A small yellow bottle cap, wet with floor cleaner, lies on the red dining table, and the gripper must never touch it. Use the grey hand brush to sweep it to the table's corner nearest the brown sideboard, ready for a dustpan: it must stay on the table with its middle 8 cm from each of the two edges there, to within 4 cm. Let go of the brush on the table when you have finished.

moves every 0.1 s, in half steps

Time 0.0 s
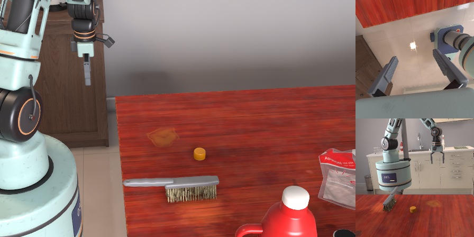C534 R437702608500600500515500401080e429573544

hold
R505500491
R514504481
R529508460
R546514438
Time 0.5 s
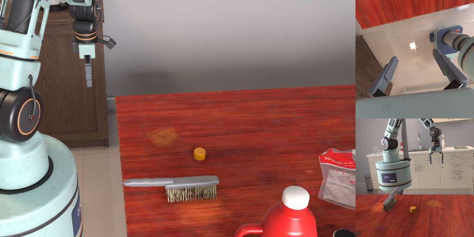C534 R439703606500600500515500401080e430572543

R560518419
R572522406
R577522399
R580524394
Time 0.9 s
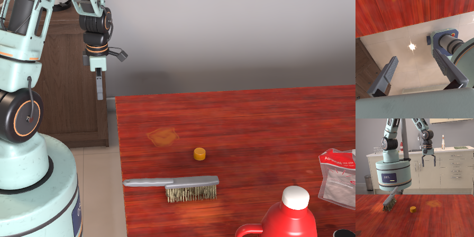C534 R450706591500600500515500401080e435570537

R580524394
R580524394
R580524394
R580524394
